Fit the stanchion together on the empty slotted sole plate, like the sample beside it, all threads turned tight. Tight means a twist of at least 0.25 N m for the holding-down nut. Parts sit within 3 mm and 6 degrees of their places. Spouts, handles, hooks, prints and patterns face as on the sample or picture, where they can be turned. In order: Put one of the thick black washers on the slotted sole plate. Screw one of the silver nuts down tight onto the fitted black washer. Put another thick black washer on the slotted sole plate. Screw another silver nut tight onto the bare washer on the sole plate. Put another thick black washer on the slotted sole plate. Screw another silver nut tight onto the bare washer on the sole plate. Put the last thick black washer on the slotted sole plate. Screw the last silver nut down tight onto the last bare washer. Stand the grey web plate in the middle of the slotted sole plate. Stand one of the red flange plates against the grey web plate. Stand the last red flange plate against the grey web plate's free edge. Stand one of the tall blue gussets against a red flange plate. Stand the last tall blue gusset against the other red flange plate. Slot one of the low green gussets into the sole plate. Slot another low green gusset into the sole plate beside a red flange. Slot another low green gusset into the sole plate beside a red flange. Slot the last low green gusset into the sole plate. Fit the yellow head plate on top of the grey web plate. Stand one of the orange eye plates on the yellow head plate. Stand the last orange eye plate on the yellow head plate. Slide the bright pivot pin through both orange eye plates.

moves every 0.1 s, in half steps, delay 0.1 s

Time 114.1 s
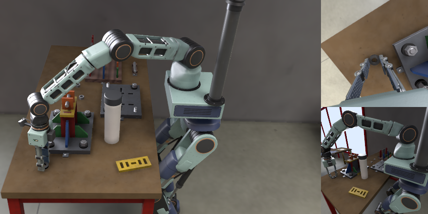C534 R410767529500600500515500599036e475648563

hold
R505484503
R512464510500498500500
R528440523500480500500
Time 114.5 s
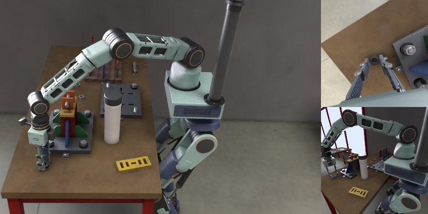C534 R411765530500600500514500599036e476647563

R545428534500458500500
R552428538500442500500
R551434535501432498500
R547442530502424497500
